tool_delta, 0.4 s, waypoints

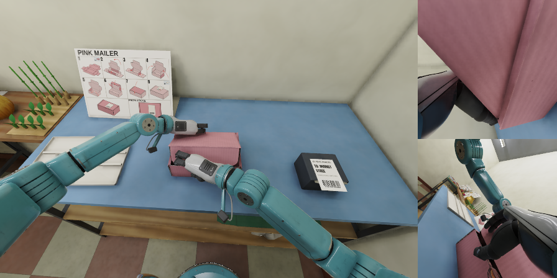R -71 471 275, -47 78 42, -71 -62 34, 50, tips 15 14 125, 21 79 125, 4 79 125. L -65 501 477, 14 71 68, -99 11 9, 70, tips 15 -4 125, 21 -90 126, 4 -89 125. Base. Head 0 50. Camera 574, 0 76 64, 100 0 0

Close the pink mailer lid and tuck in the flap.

R498497503501495506499t500500500i500500500m499499500 L504500501500500501471t501483499i500511500m500506500 E500500
